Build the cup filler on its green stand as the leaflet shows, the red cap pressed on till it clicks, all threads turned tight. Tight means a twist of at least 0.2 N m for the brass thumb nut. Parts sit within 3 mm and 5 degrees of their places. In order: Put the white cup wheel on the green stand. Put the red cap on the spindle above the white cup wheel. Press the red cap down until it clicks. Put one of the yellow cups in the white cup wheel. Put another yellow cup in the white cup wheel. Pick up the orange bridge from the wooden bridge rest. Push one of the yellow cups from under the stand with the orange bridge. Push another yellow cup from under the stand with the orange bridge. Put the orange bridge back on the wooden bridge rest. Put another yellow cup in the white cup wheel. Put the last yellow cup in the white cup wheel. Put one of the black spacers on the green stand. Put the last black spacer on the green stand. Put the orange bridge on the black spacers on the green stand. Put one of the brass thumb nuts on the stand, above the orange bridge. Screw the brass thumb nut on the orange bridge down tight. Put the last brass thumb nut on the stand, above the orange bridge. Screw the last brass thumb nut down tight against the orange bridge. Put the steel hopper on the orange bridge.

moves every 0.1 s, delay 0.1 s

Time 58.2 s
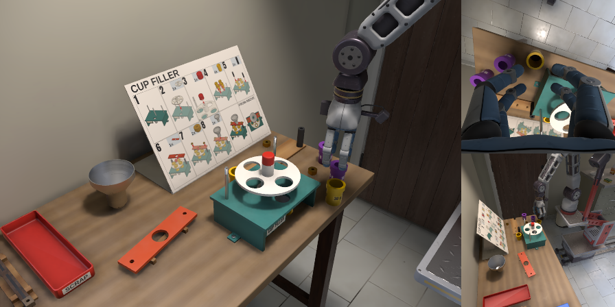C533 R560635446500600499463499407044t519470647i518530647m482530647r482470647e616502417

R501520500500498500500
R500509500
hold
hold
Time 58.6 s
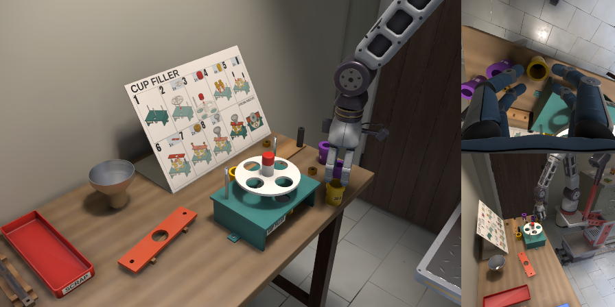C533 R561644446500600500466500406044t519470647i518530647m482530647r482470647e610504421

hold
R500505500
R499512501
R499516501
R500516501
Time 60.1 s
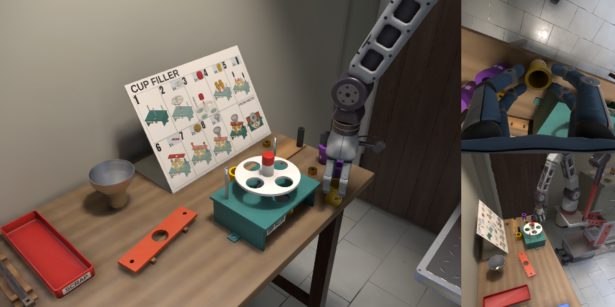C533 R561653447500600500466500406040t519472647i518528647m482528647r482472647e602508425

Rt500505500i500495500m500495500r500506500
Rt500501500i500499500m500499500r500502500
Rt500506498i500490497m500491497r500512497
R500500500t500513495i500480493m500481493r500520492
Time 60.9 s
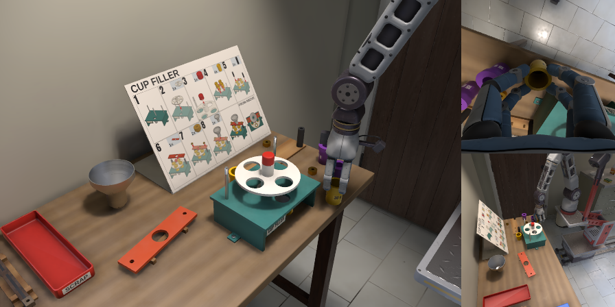C533 R561651447500600500466500406025t519480646i518521646m482520646r482480646e604507425

R499458500500506500500
R494452497500506500500
R487453494500507499500t499511496i500482493m500483494r500518493
R477457488500507499500t499513495i500479492m500481493r500520492
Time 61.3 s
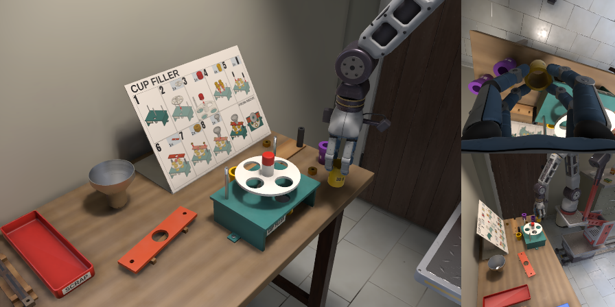C533 R560635446499600500459500409025t519480646i518521646m482520646r482480646e616502418

R469463484500507500500t499515494i500477491m500478491r500523491
R464468481500507500500t499516494i500476490m500477491r500524490
R463470480500507500500
R462471480500506500500t499513495i500479492m500481493r500520493
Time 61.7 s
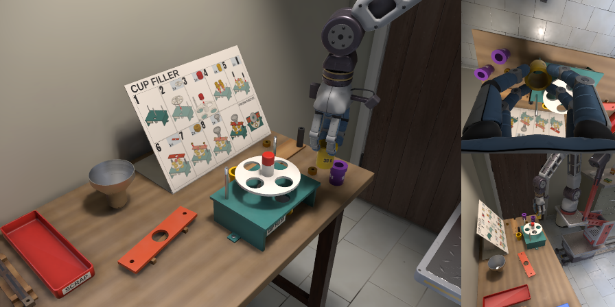C533 R549619440500600500450500413025t519480646i518521646m482520646r482480646e620501413

R462472480500506500500t499515494i500477491m500479491r500522491
R461478479500507500500t499510496i500483494m500485494r500516494
R462488480499508501500t499512496i500481493m500482494r500519493
R474512486499507501500t499514495i500478492m500480493r500521492
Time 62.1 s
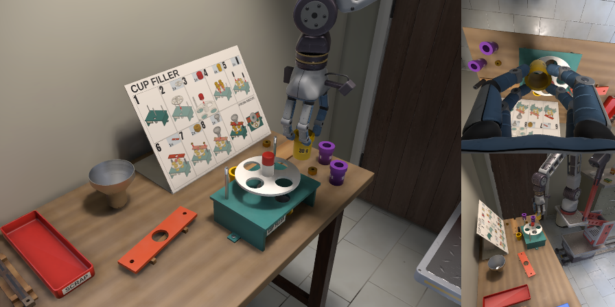C533 R533608431501600501442501418025t519480646i518521646m482520646r482480646e615502411

R488533494500506500500t499513496i500481493m500482494r500519493
R497536498500503500500t499512496i500482493m500483494r501517494
R500526499
R500512500t499513495i501479492m501481493r501520493
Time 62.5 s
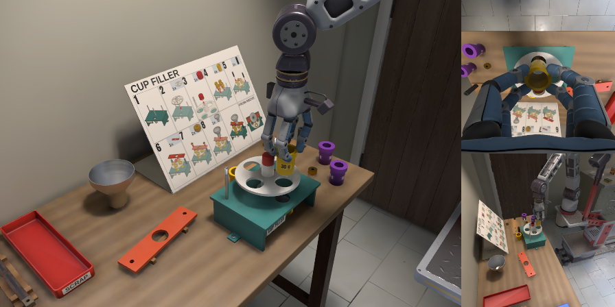C533 R526617427501600500436501424025t519480646i518521646m482520646r482480646e605505412

R500505500t499511496i501483494m501484494r501516494
hold
hold
R501502501i501483494r501516494
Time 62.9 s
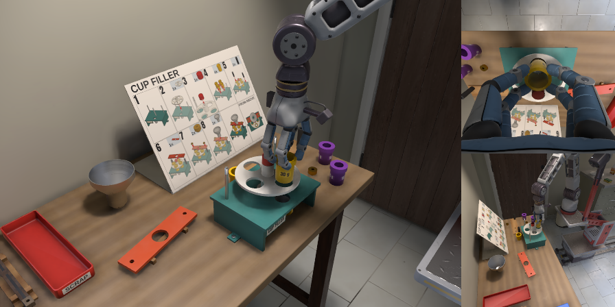C533 R526620427500600500436500423025t519480646i518521646m482520646r482480646e603505412

R501505501
R500508500
R499508500
R500510500
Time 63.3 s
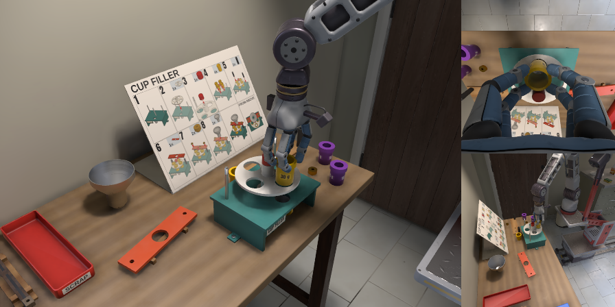C533 R526623427500600500436500423025t519480646i518521646m482520646r482480646e603506412

R500514500
R500519500
R500522500
R500518500
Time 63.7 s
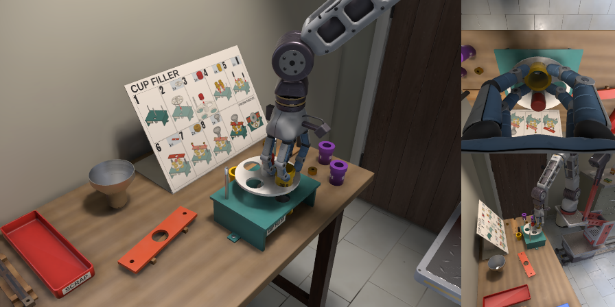C533 R526629427500600500436500423025t519480646i518521646m482520646r482480646e599507413

R500512500
R500505500
hold
R500500500
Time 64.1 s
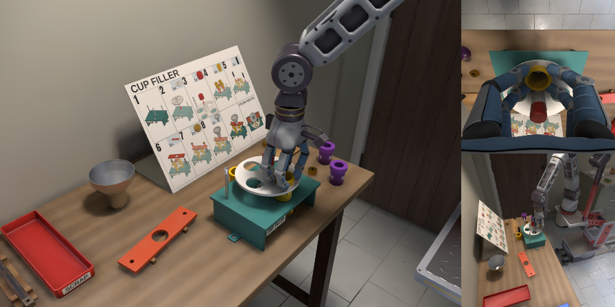C533 R526633427500600500436500423026t519479646i518521646m482520646r482479646e596509414

hold
Rt500508497i501487496m501488496r501512496
Rt500503499i500496499m500496499r500504499
Rt500499500i500501500m500501500r500499500
hold
Rt500499500m500501500
Ri500500499r500499500
Rt500497500i500502500m500503500r500498500
Rt499494500i500506500m500506500r500494500
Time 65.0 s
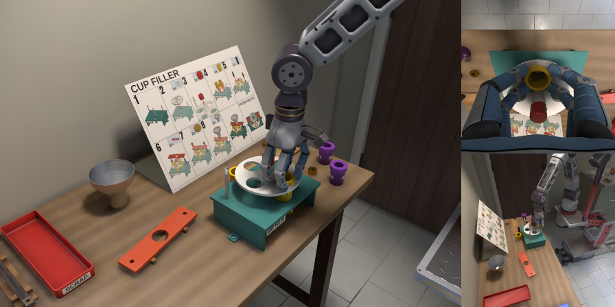C533 R526633427500600500436500423030t519477646i518523646m482522646r482477647e596509414

Rt499493500i500506500m500507500r500494500
Rt499497500i500503500m500504500r500496500
Rm500501500r500499500
Rt500501500
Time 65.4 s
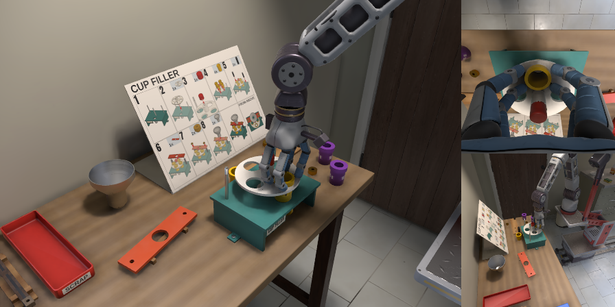C533 R526633427500600500436500423041t518472646i518529646m482528646r482471647e596509414

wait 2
R500491500t500496500i500504500m500504500r500496500
R500479500499499500500t500493500i500506500m500507500r500494500
R500464500500496500500i500506500m500506500
R498456502500494500500
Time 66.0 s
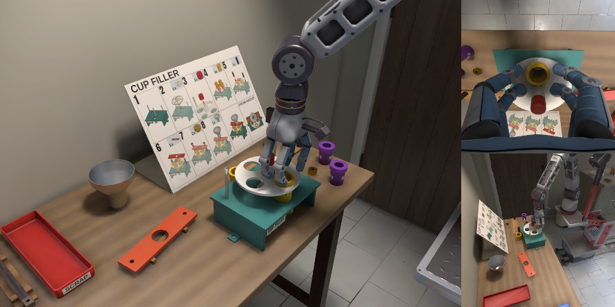C533 R526628427500600499437500423049t518467646i518532646m482533646r482468647e598507413

R489458511500492500500
R479469523500492500500r500499500
R472487532500492499500
R468501537500493500500
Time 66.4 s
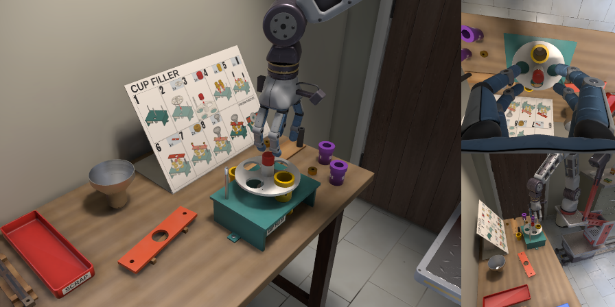C533 R520612433500600500445500416053t518465646i518535646m482535646r482466647e603506413

R465511540500493500500
R466512539500493500500
R466515538501493500500
R468519536501493501500
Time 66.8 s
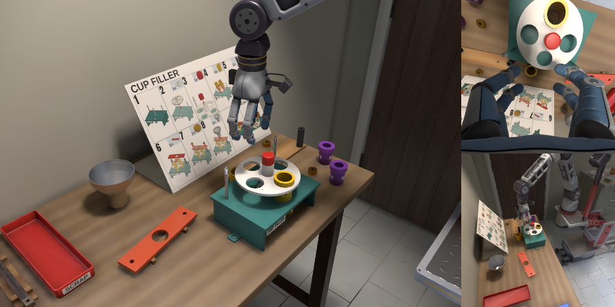C533 R506616449501600499454500411054t518465646i518535646m482535646r482465647e589513422

R474530529500493501500
R482540521500494501500
R490547511501495500500
R497547504501496500500
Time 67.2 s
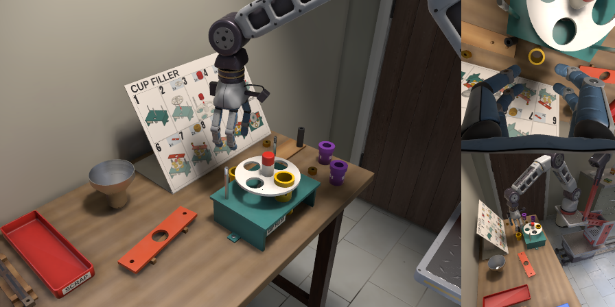C533 R496630460500600499463500407054t518465646i518535646m482535646r482465647e577524430

R500539500
R501526500
R501513500
hold
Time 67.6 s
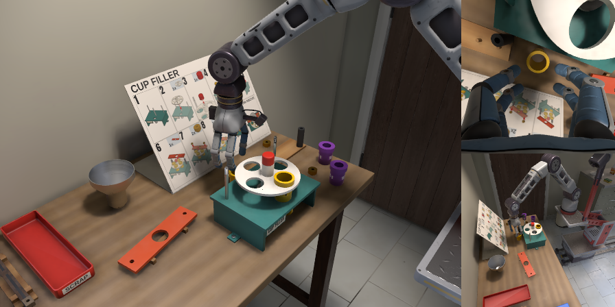C533 R496644460501600500466500406054t518465646i518535646m482535646r482465647e570530432

hold
hold
R499506500
R499512500
R499516500
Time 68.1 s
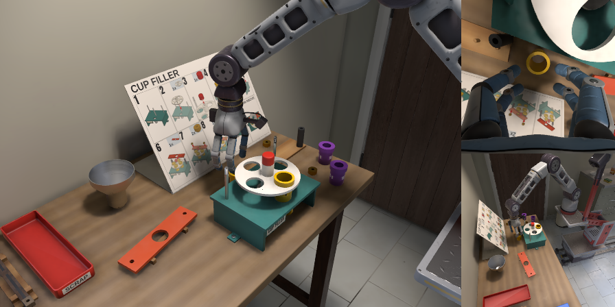C533 R496646460500600500465500406054t518465646i518535646m482535646r482465647e570530432

R500516500
R500513500
R500509500
R500505500
